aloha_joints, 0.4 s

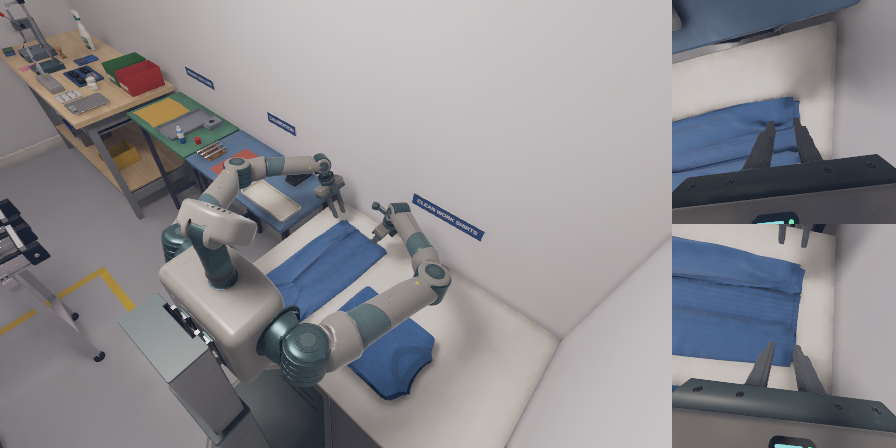R joints 78 17 -90 71 -92 63 -33, 734 7 94, 10 35 -93, 99 -10 7, 34. L joints 77 37 -86 69 -83 69 -68, 743 230 95, 6 -33 -94, 99 -11 10, 33. Torso joints 758. Base. Camera -131 -508 1276, 51 44 -74, 66 -76 0
[1.342, 0.637, -1.509, 1.204, -1.449, 1.204, -1.193, 0.26, 1.359, 0.298, -1.565, 1.232, -1.612, 1.101, -0.584, 0.26, 0.758, 0.000, 0.000, 0.000]

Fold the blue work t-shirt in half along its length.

[1.338, 0.607, -1.508, 1.146, -1.451, 1.198, -1.187, 0.27, 1.347, 0.295, -1.559, 1.207, -1.617, 1.073, -0.639, 0.26, 0.758, 0.000, 0.000, 0.000]
